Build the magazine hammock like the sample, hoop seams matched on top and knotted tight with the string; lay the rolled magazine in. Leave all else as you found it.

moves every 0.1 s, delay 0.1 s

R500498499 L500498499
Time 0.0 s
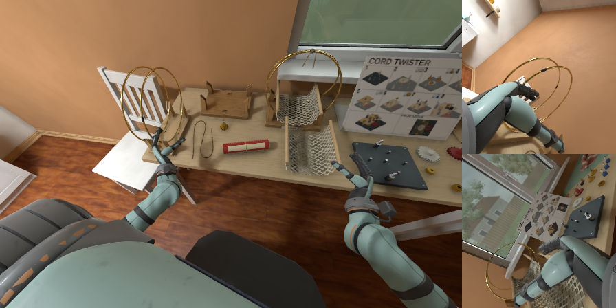C555 R576601310462483591587527542081t513490603i518589604m503590605e605606197 L440608345542483589591511459081t513510603i518411604m503411605e402612239 E524549

R498496500501499499500
R490489502504496495500
R476478505510491489500
R459466507516485481500
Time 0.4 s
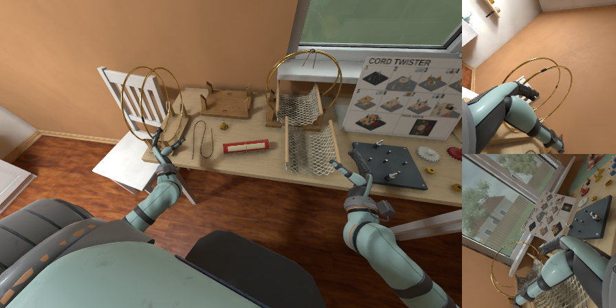C555 R572598311457481588586521547081t513490603i518589604m503590605e605606198 L440608345542483589591511459081t513510603i518411604m503411605e402612239 E524549

R441459505521479473500
R425458499525474465500
R412467491528472457500e497500536
R405483483529471449500e494499541
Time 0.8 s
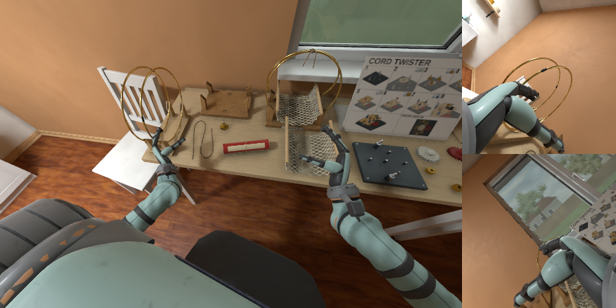C555 R543582311423484562563466570081t513490603i518589604m503590605e604607208 L440608345542483589591511459081t513510603i518411604m503411605e402612239 E524549

R408503480529474442500e494495545
R421523484529480436500e495490548
R440537495529488433500e496484551
R463540511530496434500e494480551
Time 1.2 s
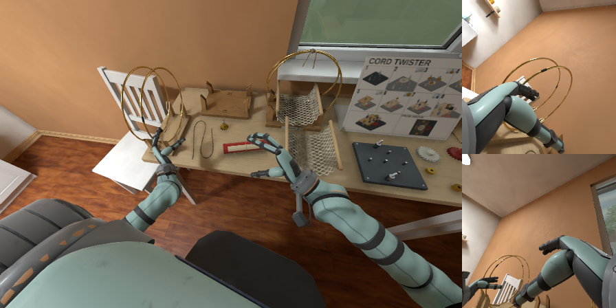C555 R509587304413532537494418556081t513490603i518589604m503590605e600607226 L440608345542483589591511459081t513510603i518411604m503411605e402612239 E524549

R485531527531505437500e491479548
R502515537532513444500e490478543
R512496540533518453500e489479538
R515480537532519463500e488481532
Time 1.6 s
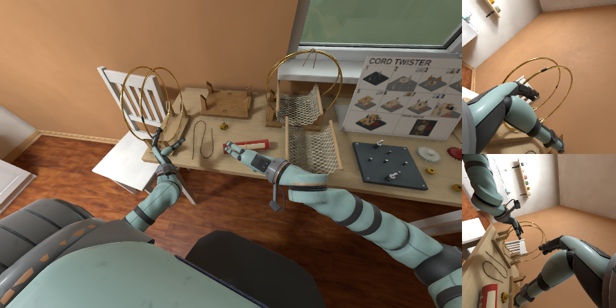C556 R502601315468569566424441525081t513490603i518589604m503590605e596599246 L440608345542483589591511459081t513510603i518411604m503411605e402612238 E524549

R515470529528518472500e489484525
R513469520524515480500e491487519
R509475511517511488500e493491513
R505484505510506494500
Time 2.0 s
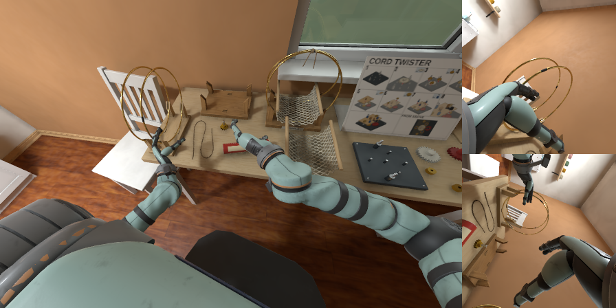C556 R510589330517535592409469528081t513490603i518589604m503590605e592592257 L440608345542483589591511459081t513510603i518411604m503411605e402612238 E524549

hold
hold
hold
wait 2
R501497498
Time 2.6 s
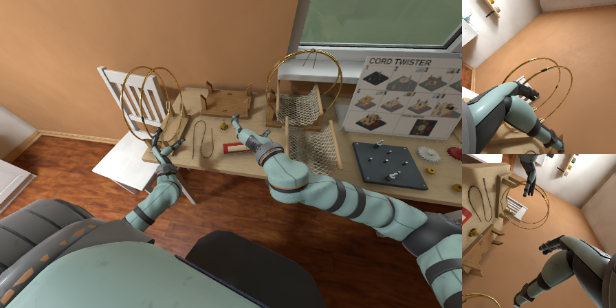C556 R511586331521530593409470530081t513490603i518589604m503590605e591591259 L440608345542483589591511459081t513510603i518411604m503411605e402612238 E524549

R501497497
hold
hold
hold
L502497499501501500500
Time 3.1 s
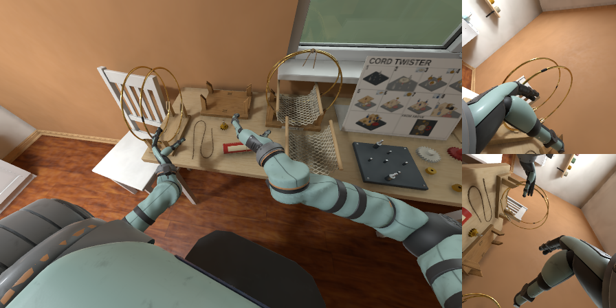C556 R511586331521530593409470530081t513490603i518589604m503590605e591591259 L440608345542483589591511459081t513510603i518411604m503411605e402612238 E524549

L510494499503505501500e501501502
L523488498505510502500e503502503
L537481496508517504500e503503505
L551478493509523506500e504504507
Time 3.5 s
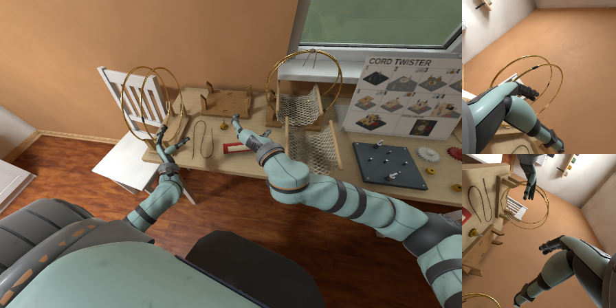C556 R511586331521530593409470530081t513490603i518589604m503590605e591591259 L448605345552479583585515450081t513510603i518411604m503411605e402613239 E524549

L562479488509528509500e505505509
L570483481508533512500e505504511
L573491474506535515500e505504512
L572501470502534520500e505504514
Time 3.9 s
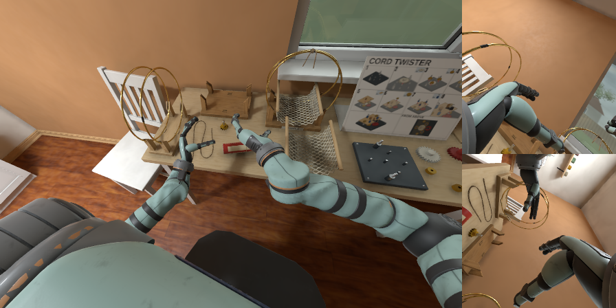C556 R511586331521530593409470530081t513490603i518589604m503590605e591591259 L477597338585481549553533422081t513510603i518411604m503410605e405615242 E524549

L566512469498531525500e505504516
L556522472494525528500
L541531480492517531500e506504518
L527534488491509532500e505503519
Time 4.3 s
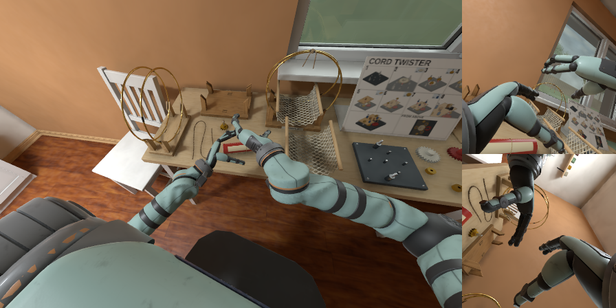C555 R511586331521530593409470530081t513490603i518589604m503590605e591591259 L504606325598517511504539408081t513510603i518411604m503410605e409618247 E524549

L512533499492499532500e506503518
L499526508494491529500e508503516
L489518514496485525500e508503514
L483510517498481521500e508503513
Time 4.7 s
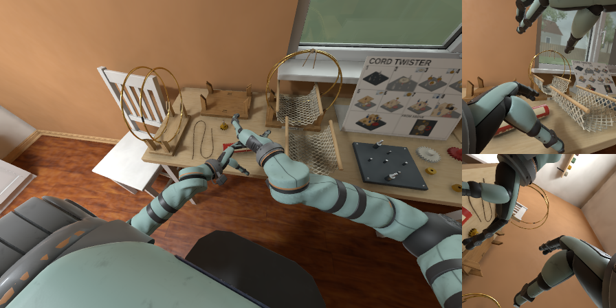C556 R511586331521530593409470530081t513490603i518589604m503590605e591591259 L507621326580558511494527404081t513510603i518411604m503410605e412619254 E524549

L480503517500480516500e508503511
L480497515502482512500e507502509
L483495511502485508500e506502506
L489495507502490505500e505501504
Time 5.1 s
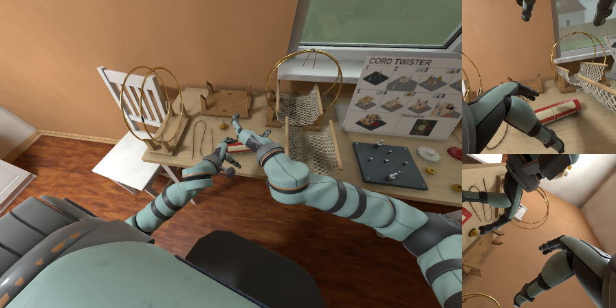C556 R511586331521530593409470530081t513490603i518589604m503590605e591591259 L498622334560574531515528405081t513510603i518411604m503410605e415620259 E524549

L494497503501495503500e503501503
Le502501501
L500499499500499500500
R500498499
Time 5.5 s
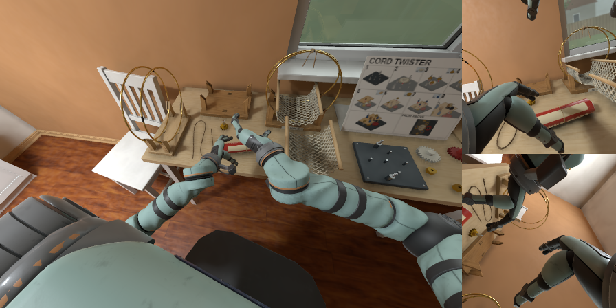C556 R511586331521530593409470530081t513490603i518589604m503590605e591591259 L495621336555575536520530407081t513510603i518411604m503410605e416621260 E524549

hold
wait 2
L501497498
L501497497
hold
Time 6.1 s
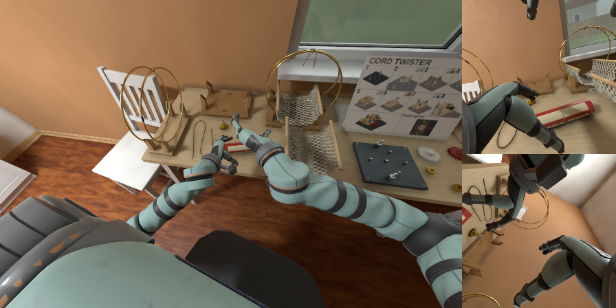C556 R511586331521530593409470530081t513490603i518589604m503590605e591591259 L495621335555575536521530407081t513510603i518411604m503410605e417621259 E524549

hold
hold
B501500504
B503499513
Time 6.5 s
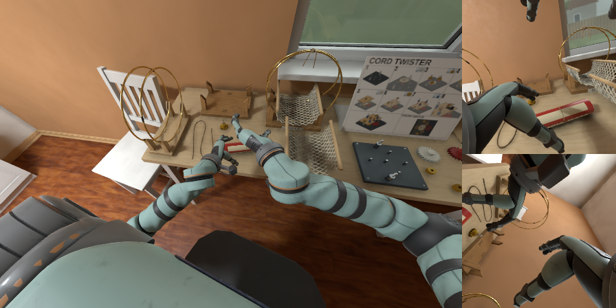C556 R511586331521530593409470530081t513490603i518589604m503590605e591591259 L495621335555575536521530407081t513510603i518411604m503410605e417621259 E524549

B506497524
B509496534
B512496544
B514496553
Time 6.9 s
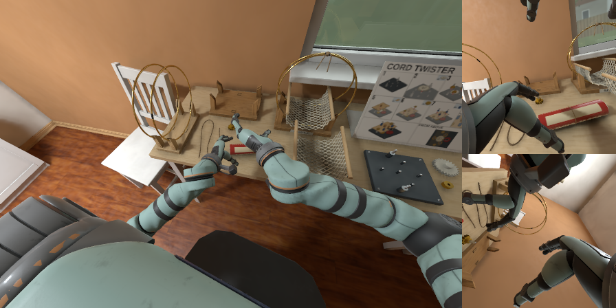C555 R511586331521530593409470530081t513490603i518589604m503590605e591591259 L496621335555575536521530407081t513510603i518411604m503410605e417621259 E524549

B516495560
B518494566
B519494572
B520494575
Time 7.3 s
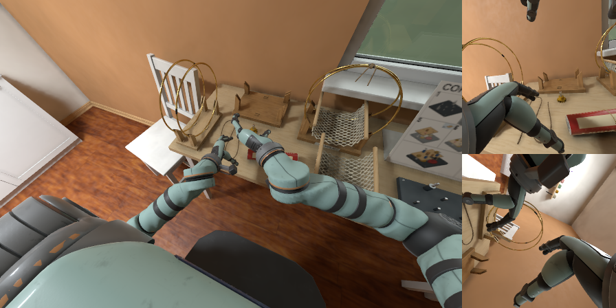C556 R511586331521530593409470530081t513490603i518589604m503590605e591591255 L495621335555575536521530407081t513510603i518411604m503410605e418621260 E524549

B521494578
B521493578
B520493577
B520494575
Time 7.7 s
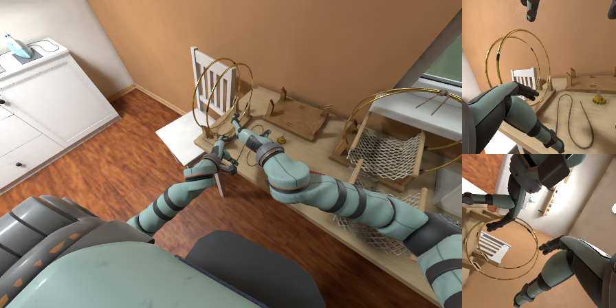C556 R511586331521530593409470530081t513490603i518589604m503590605e591591255 L495621335555575536521530407081t513510603i518411604m503410605e417621260 E524549

B519494571
B517495565
B515495558
L499498499 B513495551
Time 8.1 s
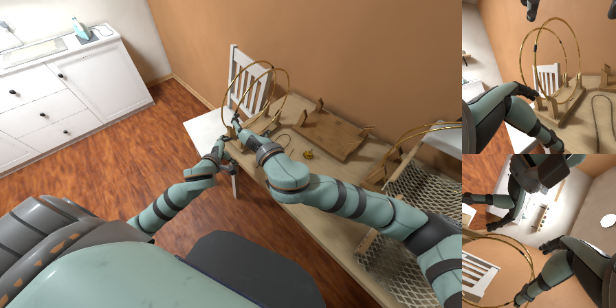C556 R511586331521530593409470530081t513490603i518589604m503590605e591591256 L495621335555575536521530407081t513510603i518411604m503410605e417621260 E524549

B511496542
B509497532
B506498522
B503499511
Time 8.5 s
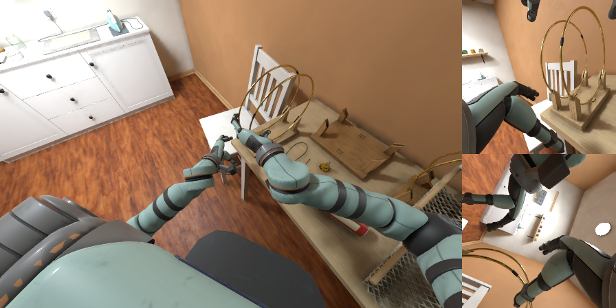C556 R511586331521530593409470530081t513490603i518589604m503590605e591591257 L495621335555575536521530407081t513510603i518411604m503410605e417621259 E524549

hold
hold
hold
hold
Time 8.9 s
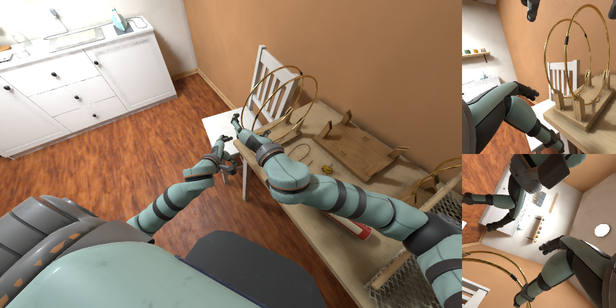C556 R511586331521530593409470530081t513490603i518589604m503590605e591591259 L495621335555575537521530407081t513510603i518411604m503410605e417621259 E524549

hold
Rt500506501i500494501m500494500
Rt500511501i500489501m500488500
Rt500511501i500488501m500488500
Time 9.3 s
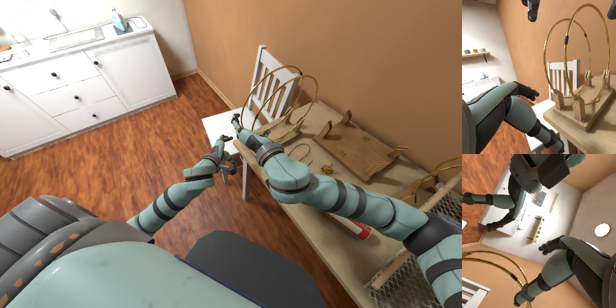C556 R511586331521530593409470530081t513492604i518586605m503587605e591591259 L495621335555575536521530407081t513510603i518411604m503410605e417621259 E524549

Rt500512500i500488500m500488500
Rt500512500i500489500m500488500
Rt500512500i500489500m500488500
Rt500513500i500489500m500488500
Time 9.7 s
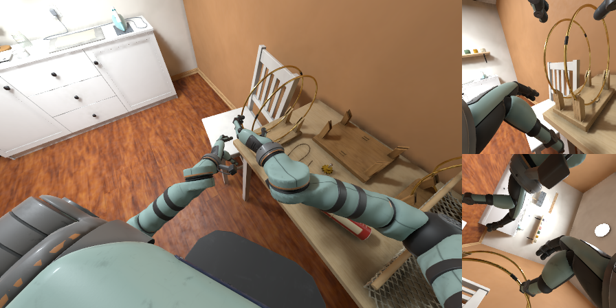C556 R511586331521530593409470530052t513507605i518571606m503572605e591591259 L495621335555575536521530407081t513510603i518411604m503410605e417621259 E524549

Rt500512500i500488500m500488500
Rt500510500i500495500m500492500
Rt500503500i500494500m500495500
Rt500503500m500497500
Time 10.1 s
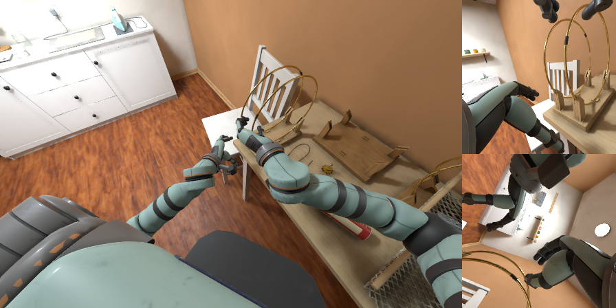C556 R511586331521530593409470530027t513520605i518560606m504559605e591591259 L495621335555575536521530407081t513510603i518411604m503410605e417621259 E524549

Rt500501499i500496499
Rt500507498i500494498m500497499
Rt500501500i500498500m500499500
R503501502t500504500i500497500m500498500
R508504509499499501500t500505499i500497499m500498499
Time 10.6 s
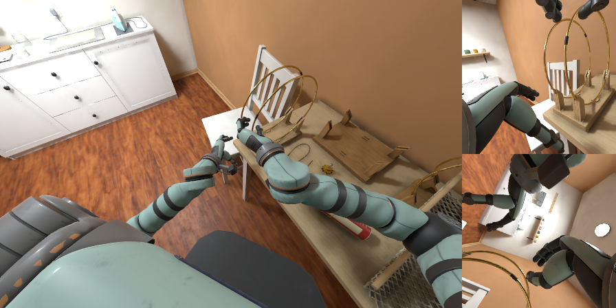C556 R511586331521530593409470530019t513524604i518554604m504556605e591591259 L495621335555575536521530407081t513510603i518411604m503410605e417621259 E524549

R510505514t500499500i500502500m500501500
R508505517m500501500
R505505518t500496501
R503505518
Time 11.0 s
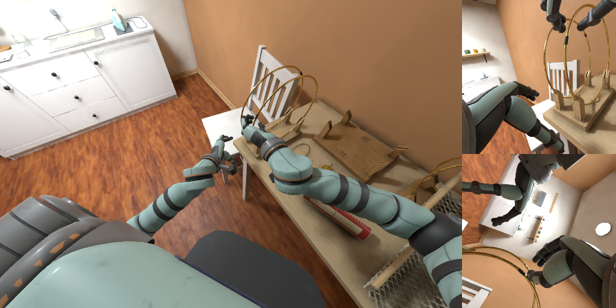C556 R514589337520531593409470529018t513524604i518555605m504556605e592589259 L495621335555575536521530407081t513510603i518411604m503410605e417621259 E524549

R503504517
R504504516
R503502511
R502500504
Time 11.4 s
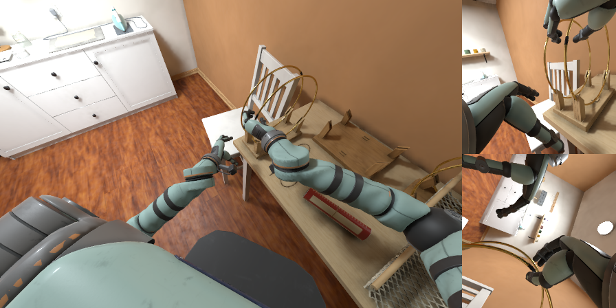C556 R516591345520531593409470529021t513522604i518556605m504556605e591588260 L495621335555575536521530407081t513510603i518411604m503410605e417621259 E524549

hold
Rt500501500i500501500
Rt500505500i500496500m500495500
hold
Rt500505500
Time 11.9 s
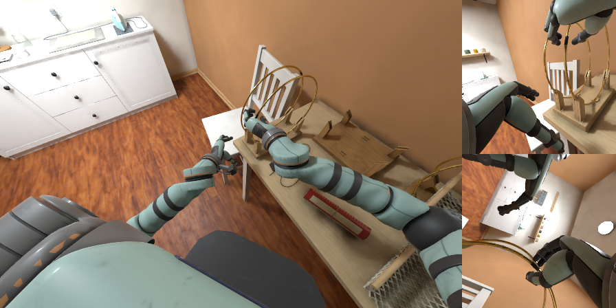C556 R516592346520531593409470529020t513523604i518556605m504555605e591588261 L495621335555575536521530407081t513510603i518411604m503410605e417621259 E524549

Rt500504500i500496500m500495500
Rt500504500i500496500m500495500
Rt500504500i500496500
Rt500504500i500496500m500495500
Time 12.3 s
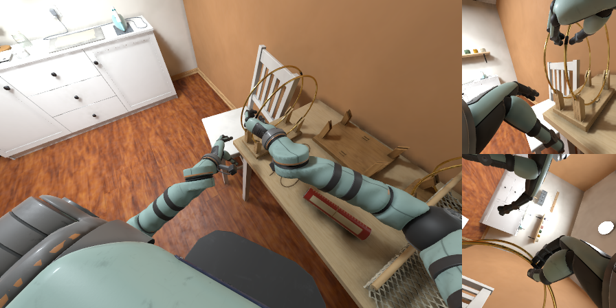C556 R516592346520531593409470529010t513528604i518551605m504550605e591588261 L495621335555575536521530407081t513510603i518411604m503410605e417621259 E524549

Rt500504500i500496500m500495500
Rt500504500i500496500m500495500
Rt500499500i500495500m500499500
Rt500502499i500497500m500499499
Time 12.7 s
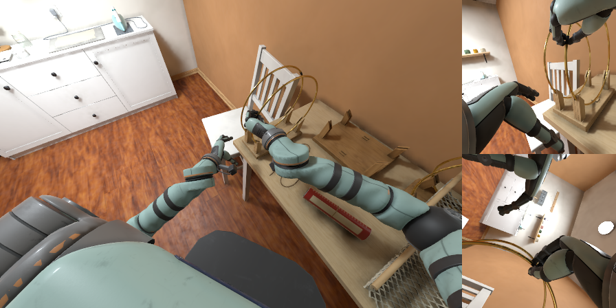C556 R516592346520531593409470529001t513532605i518546605m503544606e591588261 L495621335555575536521530407081t513510603i518411604m503410605e417621259 E524549

Rt500506498i500498499m500498499
Rt501510497i500497498m500497498
hold
Ri499497498
Rt500507498m500497499
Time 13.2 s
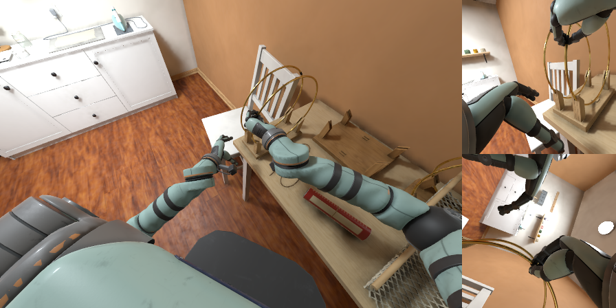C556 R516592346520531593409470529000t513534604i518544605m503543605e591588260 L495621335555575536521530407081t513510603i518411604m503410605e417621259 E524549

Ri499496499
Ri500496499
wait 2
R500497499500500501500
R500496499
R501495499499500503500
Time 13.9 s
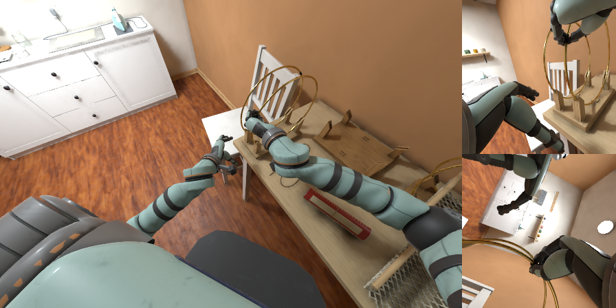C556 R516592347519531593410469529000t513535604i518544605m503542605e591588260 L495621335555575536521530407081t513510603i518411604m503410605e417621259 E524549

R502492500498500504500
R504490501497500505500e505491503
R505488501496499507500
R507486502495499509500
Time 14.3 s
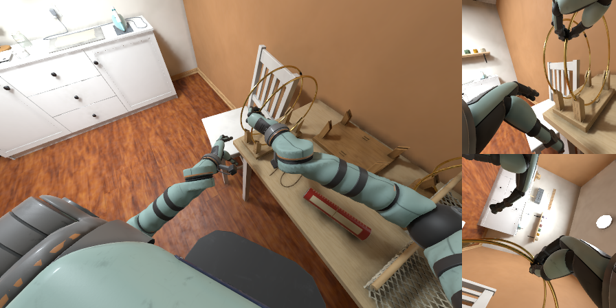C556 R517589347517536592412464530000t513535604i518544605m503542605e592586261 L495621335555575536521530407081t513510603i518411604m503410605e417621259 E524549

R508484503494500510500
R510483504494500512500
R512482506493500513500
R513482507492500514500
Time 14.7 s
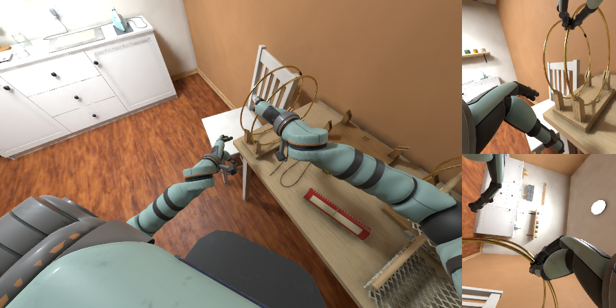C556 R521583349509547588419453534000t513535604i518544605m503542605e595582261 L495621335555575536521530407081t513510603i518411604m503410605e417621259 E524549

R514481507491500515500
R516482508491500515500
R517484509491500515500
R517486509491500516500t500506498m500498499
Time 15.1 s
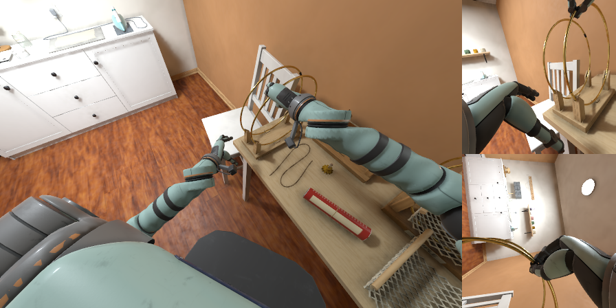C556 R527576353497559581431441541000t513535604i518544605m503542605e599576262 L495621335555575536521530407081t513510603i518411604m503410605e417621259 E524549

R518488509491500516500
R518487510492500515500
R518486510492500514500
R517483509492500513500
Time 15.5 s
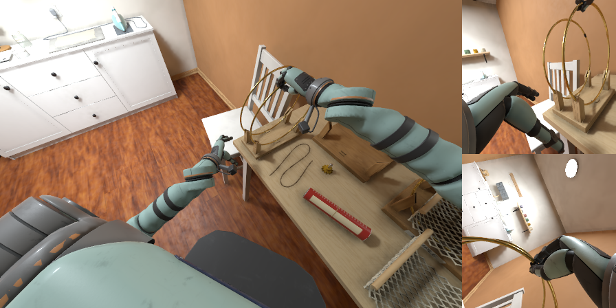C556 R534572358482567572446432550000t513535604i518544605m503541605e603570261 L495621335555575536521530407081t513510603i518411604m503410605e417621259 E524549

R515480508493500512500
R512477505494501510500
R509473502495502509500
R506471498496504508500
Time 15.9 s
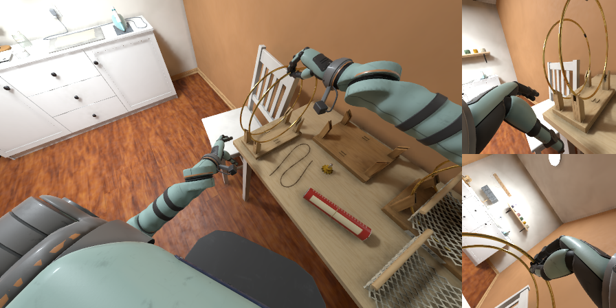C556 R540565361472570566457430557000t513535604i518544605m503541604e607559261 L495621335555575536521530407081t513510603i518411604m503410605e417621258 E524549

R502470494497505506500e502490500
R497468489498507504500e500493501
R494466484499509502500
R491466481500510501500
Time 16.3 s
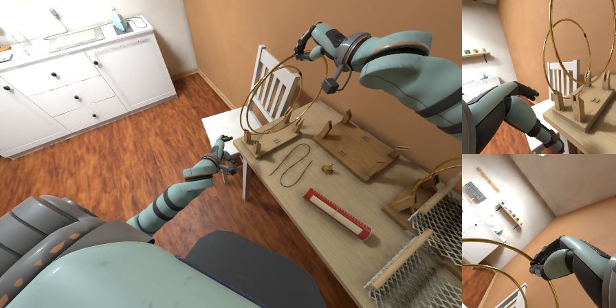C556 R540551358471571564470429564000t513535604i518544605m503541604e607555261 L495621335555575536521530407081t513510603i518411604m503410605e417621258 E524549

R488468478500511501500t501506498
R487471477500511500500
R488476477500512500500
R489481479500511500500
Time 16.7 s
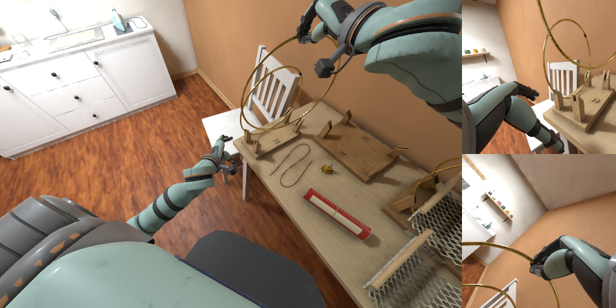C556 R536538349481570568482429568000t513536604i518543605m503541604e606552264 L495621335555575536521530407081t513510603i518411604m503410605e417621259 E524549

R490484481500509500500
R492488484500508499500
R494491488500506499500
R496493491500504500500
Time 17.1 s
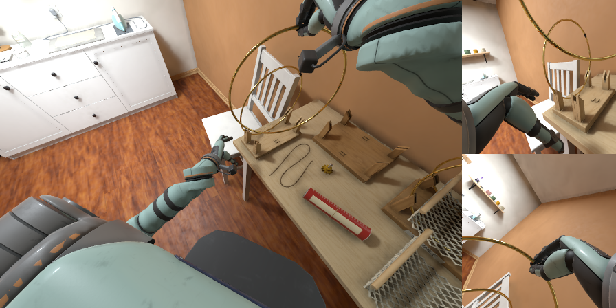C556 R532533342491570570491429570000t513535604i518544605m503541604e602549267 L495621335555575536521530407081t513510603i518411604m503410605e417621259 E524549

R497495494500503500500
R498497496
hold
hold
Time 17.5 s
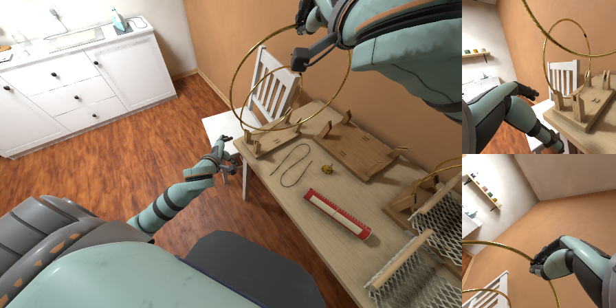C556 R531531341493570571493429570000t513535604i518544605m503541604e600547269 L495621335555575536521530407081t513510603i518411604m503410605e417621259 E524549

hold
Lt506497501i500497499m500499500
Lt531478501i501492497m500492499
Lt549452489i503479488m500478494
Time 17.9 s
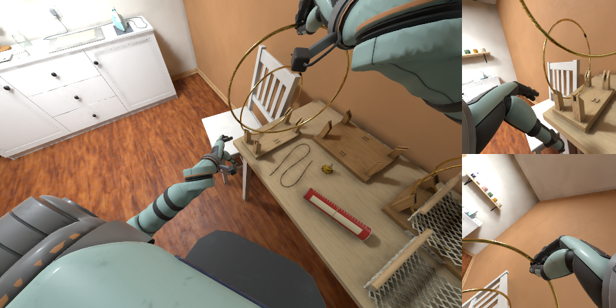C556 R531531341493570571493429570000t513535604i518544605m503541604e600547269 L495621335555575536521530407081t515509604i518410604m503410605e417621259 E524549

Lt544429472i504473481m500472489
Lt513422460i504476481m500474486
Lt491443467i502485485m500481486
Lt482468482i501497497m500492493
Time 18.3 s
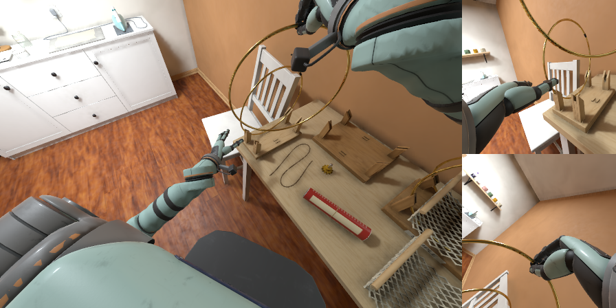C556 R531531341493570571493429570000t513535604i518544605m503541604e600547269 L495621335555575536521530407050t568446582i521385588m503383596e417621259 E524549

Lt489490496i499503503m500498498
Lt494503504i494522517m500523514
Lt492517510i492550523m500561512
Lt484529509i493568518m501583484
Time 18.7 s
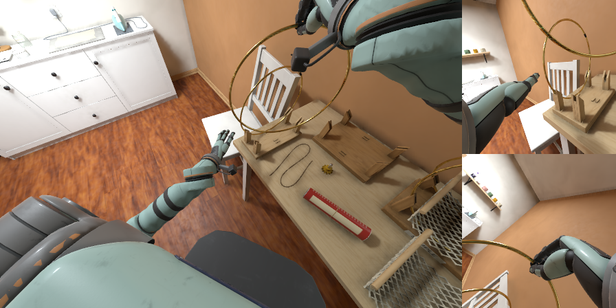C556 R531531341493570571493429570000t513535604i518544605m503541604e600547269 L495621335555575536521530407016t550418567i519391593m503386597e417621259 E524549

Lt474538501i497555507m502565464
Lt476533494i500533499m502533464
Lt484521494i501514498
Lt491510497i500504499m500502494
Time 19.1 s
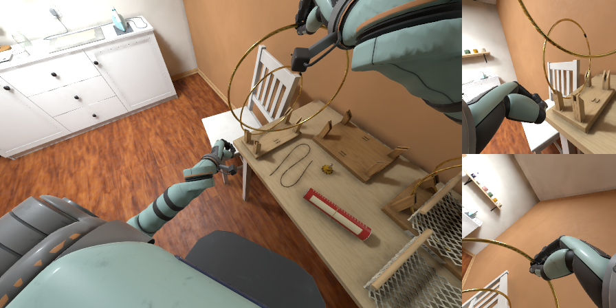C556 R531531341493570571493429570000t513535604i518544605m503541604e600547269 L495621335555575536521530407000t525455571i514453606m505462569e417621259 E524549

Lt497504499m500501495
Lt499502499i500504499m500500496 B501500496
Lt499501499 B503501486
Lt499501499 B506501473
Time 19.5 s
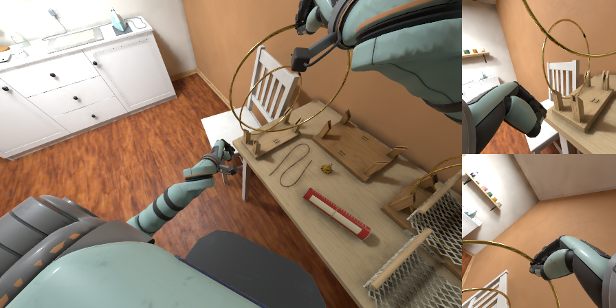C556 R531531341493570571493429570000t513535604i518543605m503541604e600547269 L495621335555575536521530407000t520462568i514458605m505464563e417621258 E524549

B509502460
Lt499501500 B511502448
B513503439
B515503432
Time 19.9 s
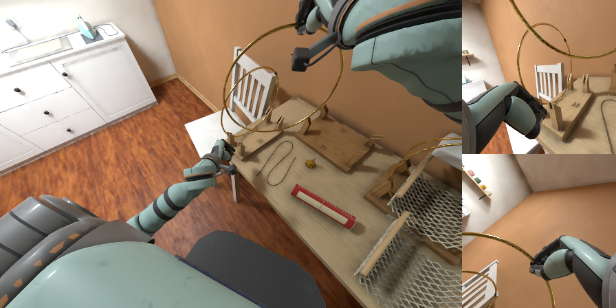C556 R531532341493571571493429570000t513535604i518544605m503541604e599547270 L495621335555575536521530407000t519463568i514459605m505463563e416621256 E524549

Lt499500500 B516503428
B516502427
B516502429
B515503433
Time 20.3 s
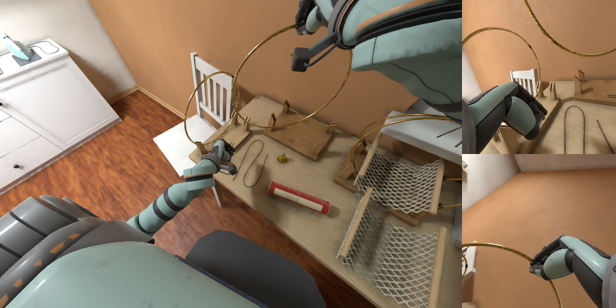C556 R531531341493570571493429570000t513536604i518544605m503541604e600547268 L495621335555575536521530407000t518463568i514460605m505463563e417621258 E524549

B513503439
B511502449
B509501461
B506501474
